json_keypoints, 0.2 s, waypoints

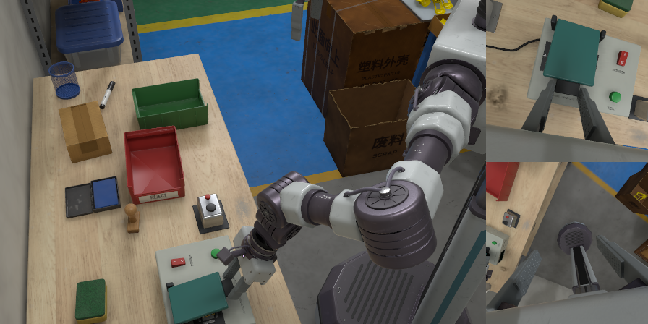R 446 15 428, 0 0 -100, 0 -100 0, 104. L 338 572 114, 32 31 -89, 70 -72 0, 40. Camera 34 1050 1066, 35 -61 -71, -87 -49 0
{"right": {"points": [446.0, 14.9, 548.0, 445.8, 76.5, 427.8, 445.8, -47.5, 428.1]}, "left": {"points": [299.8, 534.3, 221.0, 359.2, 550.2, 113.7, 317.4, 593.2, 113.7]}}

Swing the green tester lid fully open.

{"right": {"points": [445.9, 14.6, 547.9, 445.8, 76.5, 427.8, 445.8, -47.5, 428.0]}, "left": {"points": [321.6, 555.6, 283.3, 384.6, 578.6, 180.0, 346.3, 618.3, 180.3]}}
